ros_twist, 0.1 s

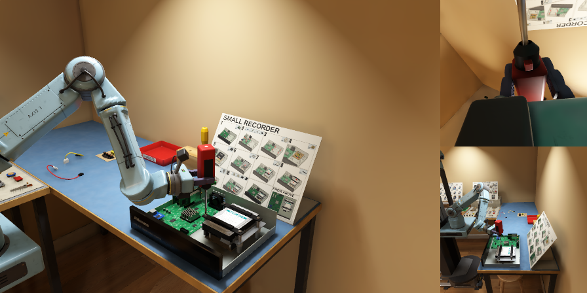R 557 -356 205, 86 -51 -5, 51 86 1, 41. Base. Camera -118 -935 656, 72 58 -37, 63 -78 2

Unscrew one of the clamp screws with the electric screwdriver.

twist: {linear: {x: 0.000, y: 0.000, z: 0.000}, angular: {x: 0.00, y: 0.00, z: 0.00}}
gripper: {position: 0.032}
cmd_vel: {linear: {x: 0.000, y: 0.000}, angular: {z: 0.00}}
